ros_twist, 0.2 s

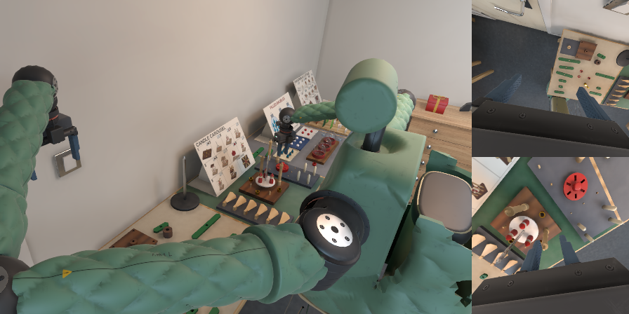R 530 -700 198, 0 0 -100, -43 -90 0, 36. L 742 362 574, 0 0 -100, 0 -100 0, 110. Base. Camera -8 764 1051, 42 -75 -50, -85 -52 6

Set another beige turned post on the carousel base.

right_twist: {linear: {x: 0.070, y: -0.138, z: 0.025}, angular: {x: 0.01, y: 0.00, z: -0.68}}
right_gripper: {position: 0.036}
left_twist: {linear: {x: 0.000, y: 0.000, z: 0.000}, angular: {x: 0.00, y: 0.00, z: 0.00}}
left_gripper: {position: 0.110}
cmd_vel: {linear: {x: 0.000, y: 0.000}, angular: {z: 0.00}}
